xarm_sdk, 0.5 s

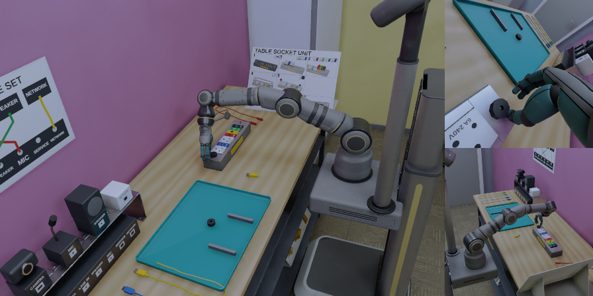R 573 171 69, 0 0 -100, -17 99 0, 26, tips 8 23 103, 20 62 105, 5 62 105. Base. Camera -48 1203 900, 40 -73 -56, -90 -42 -10
arm.set_servo_cartesian([573.4, 171.3, 69.2, -179.9, -0.2, -170.3])
arm.set_gripper_position(279)
arm.move_thumb(8.4, 22.9, 103.4)
arm.move_index(20.0, 61.6, 105.1)
arm.move_middle(5.4, 62.3, 105.3)
base.move(0.0, 0.0, 0.0)

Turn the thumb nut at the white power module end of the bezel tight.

arm.set_servo_cartesian([544.7, 158.7, 68.8, -179.9, -0.2, -170.3])
arm.set_gripper_position(390)
arm.move_thumb(14.7, 12.1, 105.2)
arm.move_index(19.7, 62.0, 105.1)
arm.move_middle(5.4, 62.4, 105.3)
base.move(0.0, -0.1, 0.0)
